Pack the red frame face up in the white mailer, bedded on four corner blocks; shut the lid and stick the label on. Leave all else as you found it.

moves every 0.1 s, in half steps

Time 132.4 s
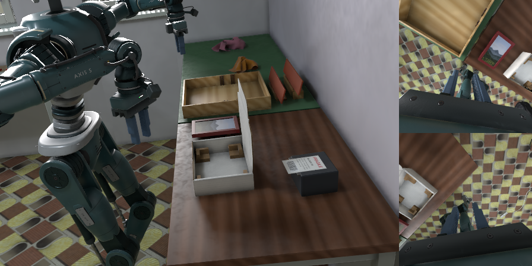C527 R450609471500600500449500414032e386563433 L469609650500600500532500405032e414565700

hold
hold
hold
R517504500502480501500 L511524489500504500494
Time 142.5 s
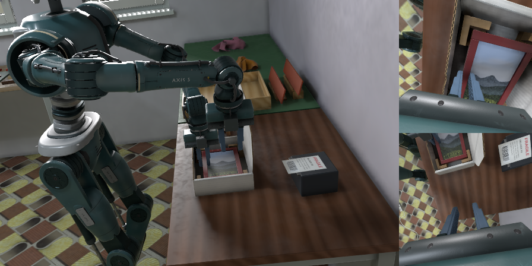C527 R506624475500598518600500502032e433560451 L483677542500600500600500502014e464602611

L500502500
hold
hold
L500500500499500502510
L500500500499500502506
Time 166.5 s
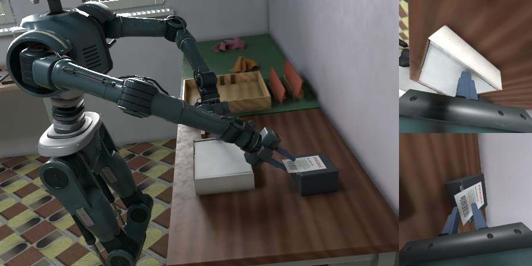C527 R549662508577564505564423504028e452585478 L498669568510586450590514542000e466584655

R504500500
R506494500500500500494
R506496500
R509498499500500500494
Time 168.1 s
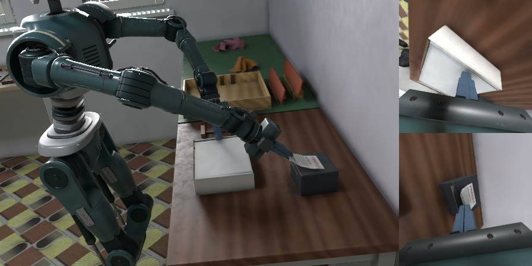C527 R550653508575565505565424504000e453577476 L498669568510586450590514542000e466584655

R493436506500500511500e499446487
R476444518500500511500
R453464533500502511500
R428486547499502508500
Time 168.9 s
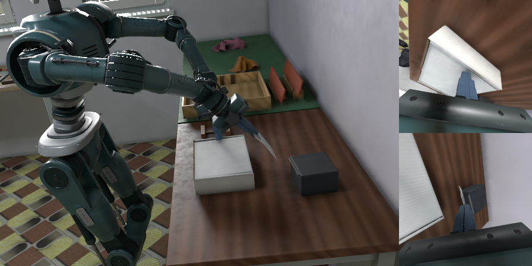C527 R524641525568574502574432503000e450565469 L498669568510586450590514542000e466584655

R402508565500504504500
R404510564500504506500
R413508558500502506500e516508526
R434506543500502504500e513504522
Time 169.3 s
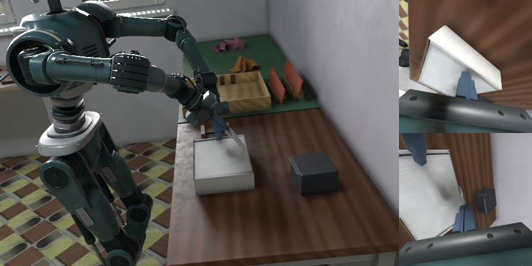C527 R503643538565576501576435501000e452567473 L498669568510586450590514542000e466584655

R457504528
R480504514
hold
R502502501
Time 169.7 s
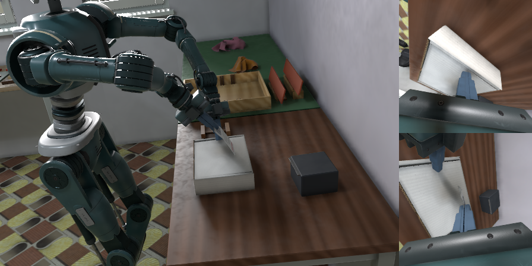C527 R497643542565576500576435500000e453568475 L498669568510586450590514542000e466584655

hold
R502504501
R500514500
R496526499
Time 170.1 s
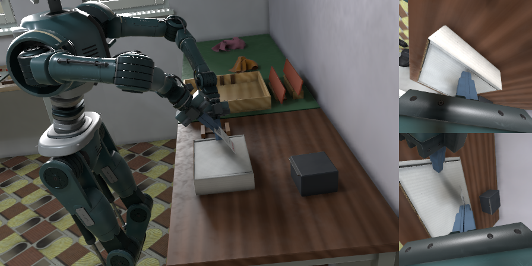C527 R497644542565576500576435501000e453569476 L498669568510586450590514542000e466584655

R487536499
R481542499
R477540499
R477538499
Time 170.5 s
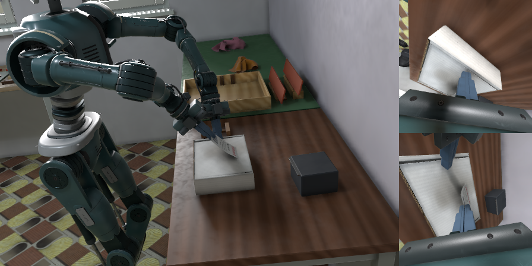C527 R493652542565576500576435500000e453575476 L498669568510586450590514542000e466584655

R478538500
R485536500e502518507
R492532499
R496528500
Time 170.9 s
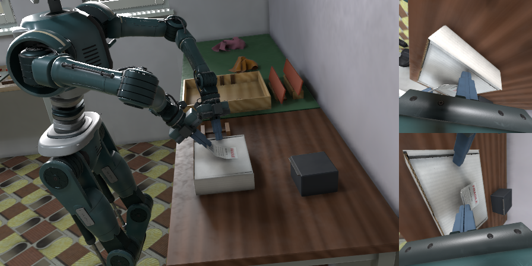C527 R489659542565576500576435501000e453579478 L498669568510586450590514542000e466584655

R496522499
R500514500
hold
hold
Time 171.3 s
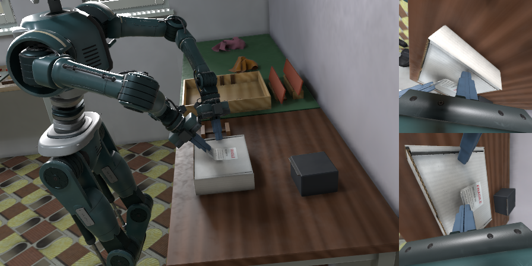C527 R489662542564576500576436501000e453581478 L498669568510586450590514542000e466584655

hold
hold
R502502501502500501516
L498516499
R500502500
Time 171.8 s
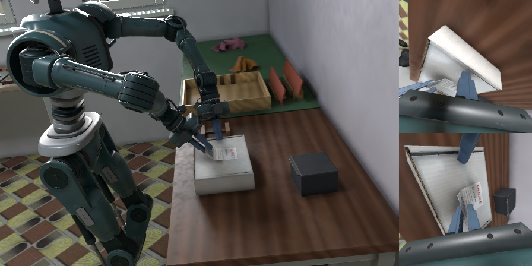C527 R489662542564577501577436500016e453581478 L498669568510586450590514542000e466584655

hold
hold
hold
R489500500
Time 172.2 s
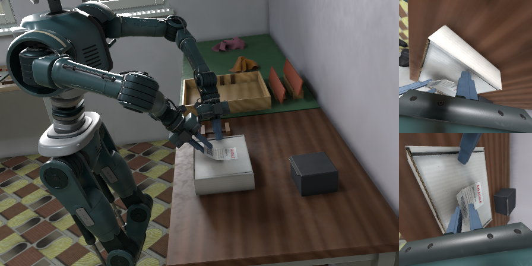C527 R489662542564577501577436500016e453581478 L498669568510586450590514542000e466584655

R475498499
R461496500
R462490498
R478478500
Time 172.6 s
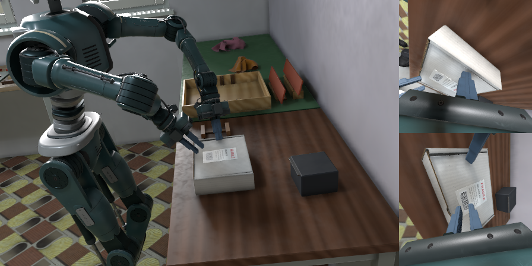C527 R481660542564577501577436500016e452582476 L498669568510586450590514542000e466584655

R504468500499500502495
R539474500499500508500e506464500
R565488499499500514495e509462506
R584500500500500517500e510468513
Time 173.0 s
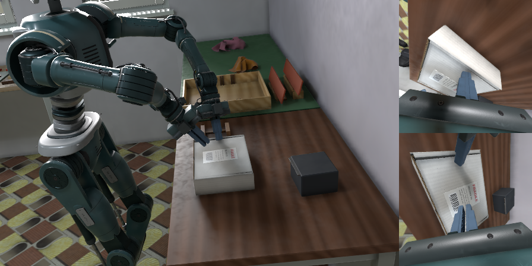C527 R490655542559581500581441500005e453576476 L498669568510586450590514542000e466584655

R590510501500500517495
R590520501499500513500
R582528500
R565526499
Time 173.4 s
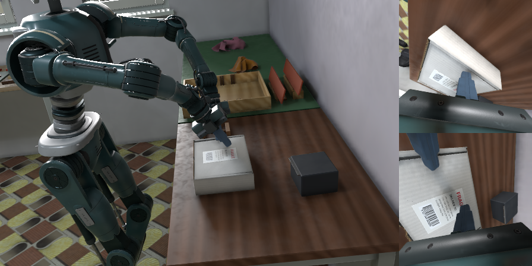C527 R508660542553585500585447500000e455575481 L498669568510586450590514542000e466584655

R548520499
R525512501
hold
R502502501
hold
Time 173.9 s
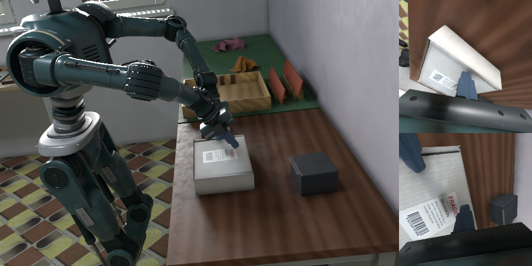C527 R512661542553585500585447500000e456577484 L498669568510586450590514542000e466584655

hold
R502508501
R502516501
R504522501
R504522501e503504510
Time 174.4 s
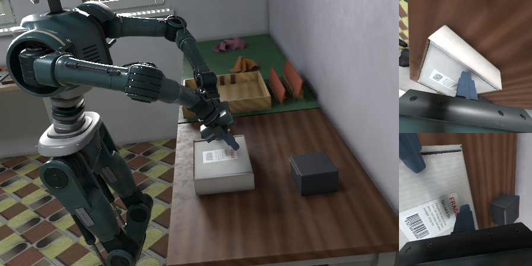C527 R512664543553585500585447500000e456579485 L498669568510586450590514542000e466584655

R502518501e502504507
R503512503
hold
R502502501502498501500
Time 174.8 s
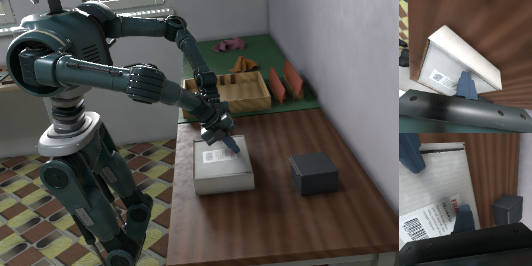C527 R513666543553585500585447500000e457580486 L498669568510586450590514542000e466584655

hold
hold
hold
R503506499
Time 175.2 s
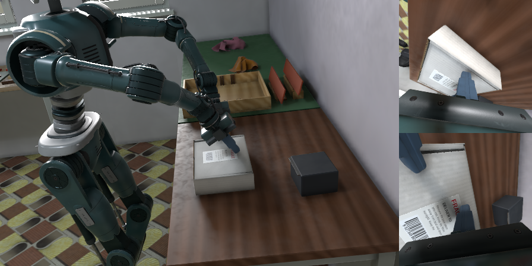C527 R513666543553585501585447501000e456580486 L498669568510586450590514542000e466584655

R503508499
R500510500
hold
R500510500499500502500
R498510499
R491510501
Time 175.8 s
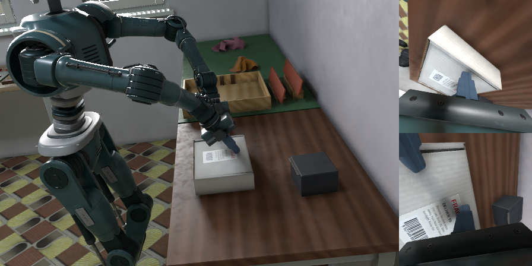C527 R513667543553585501585447501000e456580486 L498669568510586450590514542000e466584655

R481510499
R466512500
R455512500
R451512498
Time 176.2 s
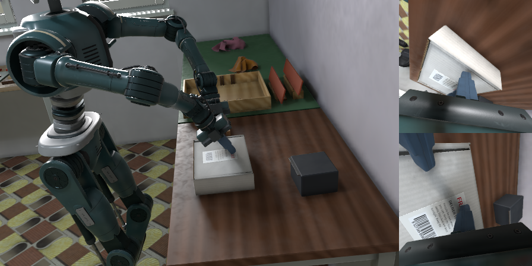C527 R508667543554584501584446501000e456581484 L498669568510586450590514542000e466584655

R451512498
R451510498
R451510500
R451512498
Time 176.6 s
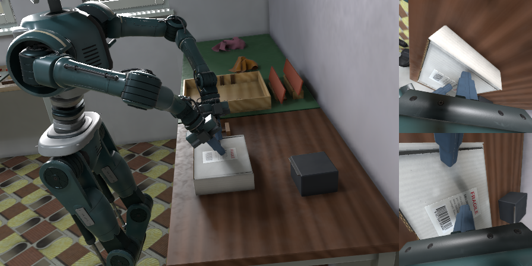C527 R499667543554584501584446501000e454582481 L498669568510586450590514542000e466584655

R451512498
R451512498
R451510498
R451512498
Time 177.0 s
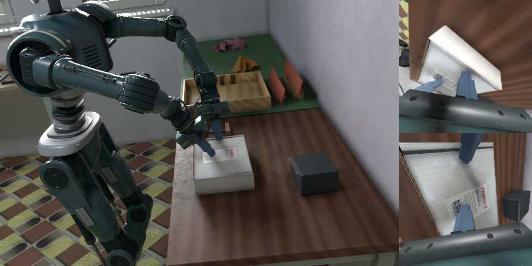C527 R491667543554584501584446501000e453583479 L498669568510586450590514542000e466584655

R455512500
R464510499
R473510498
R484510498
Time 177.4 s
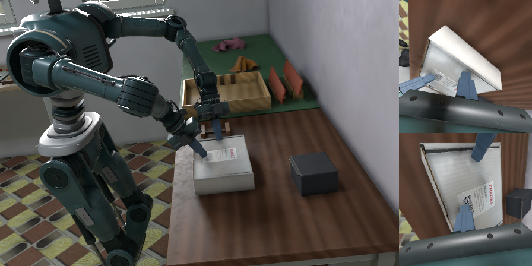C527 R485667543554584501584446501000e452584478 L498669568510586450590514542000e466584655

hold
hold
R492494499 L500502500
R491476494501500503510 L499484504502500501510
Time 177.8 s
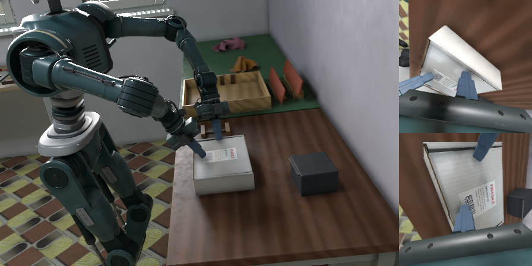C527 R483667543553585501585447501000e452584477 L498669568510586450590514542000e466584655

R496452483500500500509 L494460515502500501509
R491440469500500500527 L488440532500500500525
R484434449e475446447 L480434552
R479434432499500502532 L476434568500502500532
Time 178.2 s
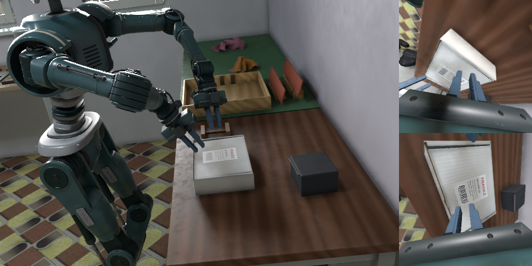C527 R481656536553585501585447501023e449576469 L495658574510586450590514542022e463578663

R477434427 L474434572
R478440431500500500519 L476438568499500502519
R482454446 L481454553
R489470463 L488470536
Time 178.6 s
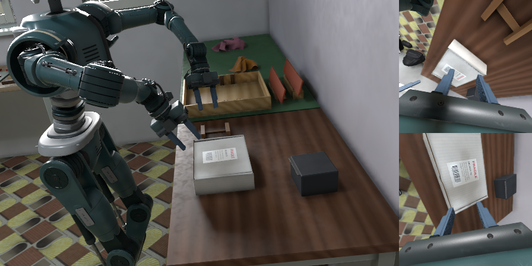C527 R476643522553585501585447501051e437566454 L491645588510586450590514542050e453571678

R497486481 L493486517
hold
L500502500
hold
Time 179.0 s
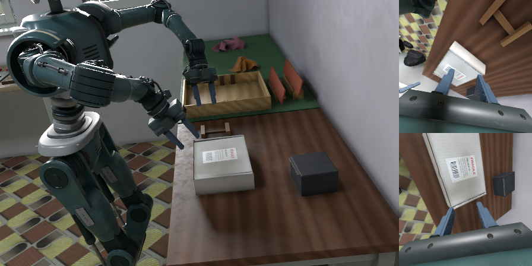C527 R476641520553585501585447501051e434564452 L490644590509586450590515542050e451570680

hold
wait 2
R497500501
hold
hold
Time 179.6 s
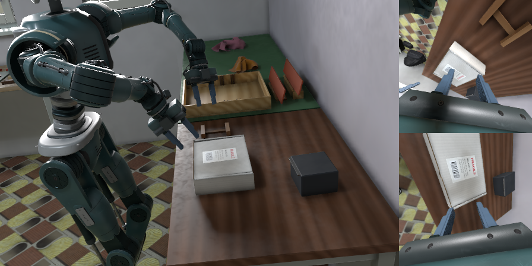C527 R476641520553585501585447501051e435565452 L490644590509586450590515542050e451570680

hold
hold
hold
hold
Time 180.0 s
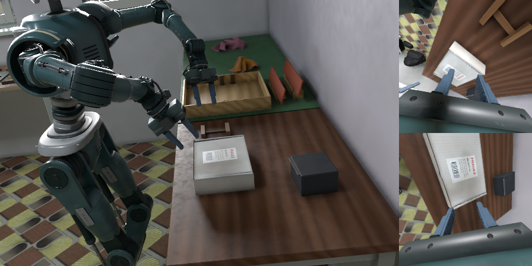C527 R476641520553585501585447501051e435565452 L490644590509586450590515542050e451570680

hold
hold
hold
hold
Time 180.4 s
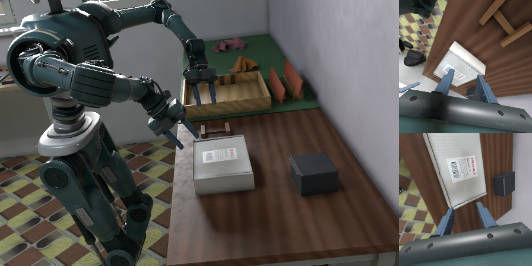C527 R476641520553585501585447501051e435565452 L490644590509586450590515542050e451570680

done
